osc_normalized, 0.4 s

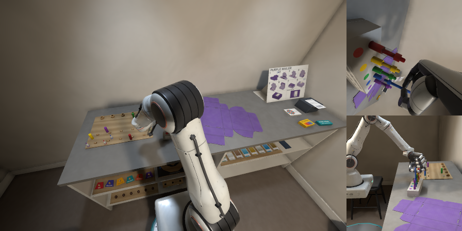R 542 -87 964, -33 -92 -22, 94 -35 3, 0, tips 24 55 154, 26 77 156, 9 63 92, -14 60 82, -30 58 74. Base. Camera 22 137 1519, 70 -17 -69, -24 -97 0

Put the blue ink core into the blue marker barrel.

[-0.003, 0.000, -0.115, 0.000, 0.000, 0.000, 1.00, 0.003, 0.002, 0.008, 0.000, 0.000, 0.000, 0.000, 0.000, 0.000, -0.002, 0.007, -0.004, 0.000, 0.000, 0.000, 0.000, 0.000, 0.000]
